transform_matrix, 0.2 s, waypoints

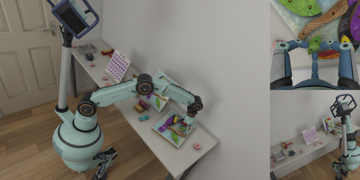R 414 -494 47, 2 -3 -100, 79 61 0, 30, tips 0 -27 133, 19 12 133, -17 10 133. Base. Camera -485 -661 981, 62 46 -63, 68 -72 15
matrix: -0.613 0.790 0.023 0.414 0.790 0.613 -0.029 -0.494 -0.037 0.000 -0.999 0.047; gripper: 0.030; thumb: 0.000 -0.027 0.133; index: 0.019 0.012 0.133; middle: -0.017 0.010 0.133
base: 0.000 0.000 0.000

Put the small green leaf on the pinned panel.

matrix: -0.618 0.786 0.001 0.415 0.786 0.618 0.002 -0.497 0.001 0.002 -1.000 0.041; gripper: 0.015; thumb: 0.000 -0.021 0.131; index: 0.016 0.006 0.130; middle: -0.018 0.007 0.133
